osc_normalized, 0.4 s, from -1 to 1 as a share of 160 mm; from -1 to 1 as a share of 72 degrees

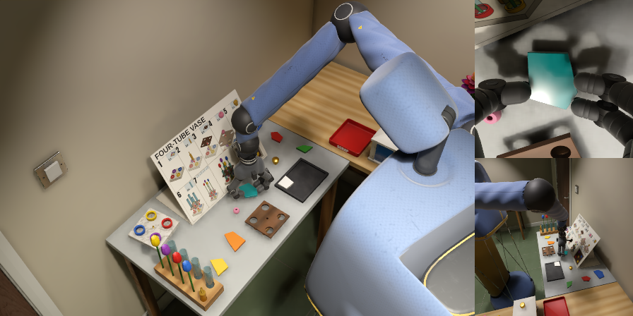R 671 8 20, 0 0 -100, -14 -99 0, 43, tips 0 -35 159, 15 29 160, -15 30 160. Base. Camera -281 578 1460, 58 -32 -75, -53 -84 -5

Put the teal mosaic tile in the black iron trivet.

[-0.034, -0.139, 0.240, 0.041, -0.083, -0.190, 0.63, 0.000, 0.000, 0.000, 0.000, 0.000, 0.000, 0.000, 0.000, 0.000, 0.000, 0.000, 0.000]
